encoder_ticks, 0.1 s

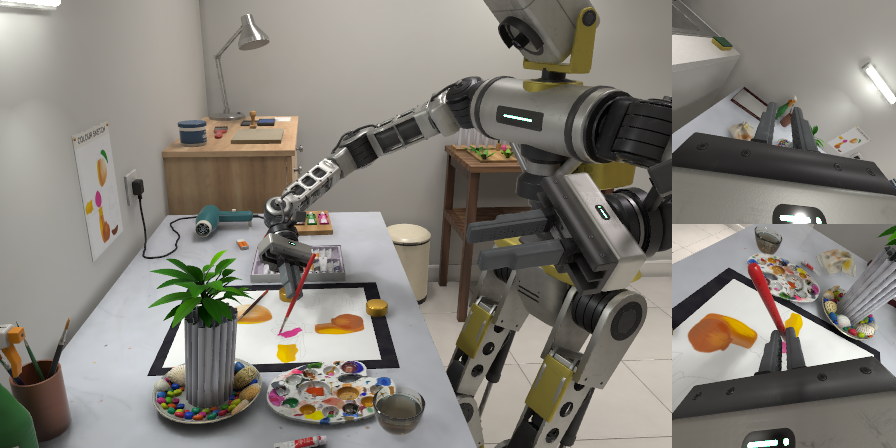R joints 51 47 -74 73 -46 51 56, 499 -156 81, 13 84 -53, 87 16 47, 8. L joints 109 101 -111 117 -102 5 -144, 497 396 386, 96 -28 -10, -20 -86 47, 22. Torso joints 425. Base. Camera 812 762 572, -38 -86 -34, -91 40 0
2633,2586,1204,2873,1521,2629,2683,8,3286,3195,791,3380,891,2108,410,22,425,0,0,2048

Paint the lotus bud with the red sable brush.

2623,2608,1204,2906,1521,2616,2686,0,3285,3195,791,3380,892,2108,410,22,425,0,0,2048
